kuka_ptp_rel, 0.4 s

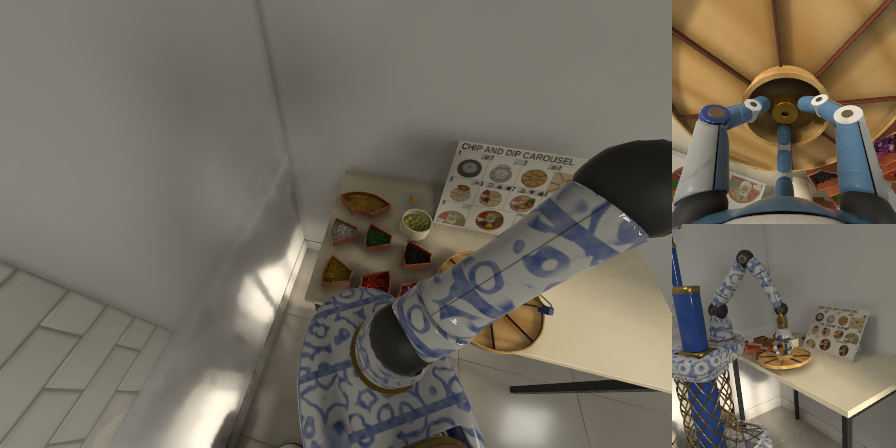R joints 82 31 2 123 -3 26 -148, 123 -373 64, -1 0 -100, 33 94 0, 37, tips 0 -27 146, 23 14 147, -23 13 147. Torso joints 581. Base. Camera 9 131 775, 55 -16 -82, -27 -96 0

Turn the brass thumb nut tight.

PTP_REL {A1 0.24, A2 0.01, A3 0.00, A4 0.10, A5 0.42, A6 -0.10, A7 -1.23}
GRIP(34.5)
SET_thumb({thumb_x 0.0, thumb_y 2.0, thumb_z 0.0})
SET_index({index_x -2.9, index_y -2.0, index_z -0.1})
SET_middle({middle_x 3.1, middle_y -2.0, middle_z -0.4})
